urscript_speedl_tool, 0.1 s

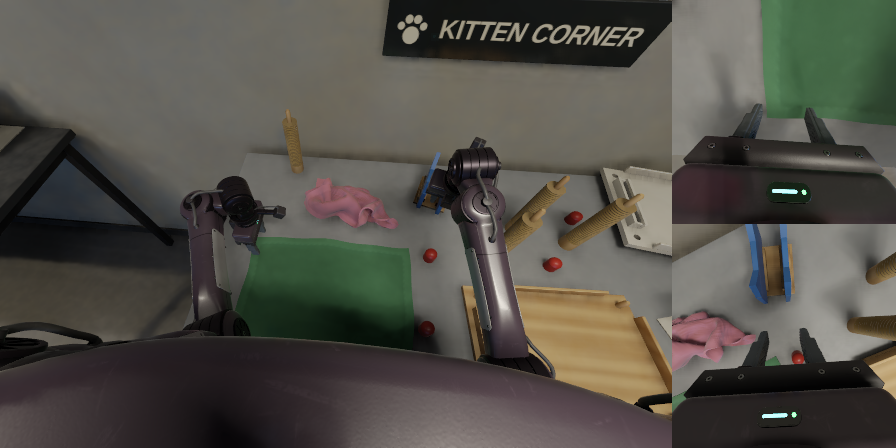R 276 563 413, 14 94 32, 92 0 -40, 44. L -221 687 367, 0 100 0, -10 0 -100, 61. Base. Camera 728, 0 85 52, 100 0 0

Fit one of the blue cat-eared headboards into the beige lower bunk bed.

speedl(in_tool([0.141, 0.015, 0.080, -0.04, 0.07, 0.03]), a=5) # right
rq_move(160) # right
speedl(in_tool([0.000, 0.000, 0.000, 0.00, 0.00, 0.00]), a=5) # left
rq_move(114) # left
set_base([0.000, 0.000, 0.00])
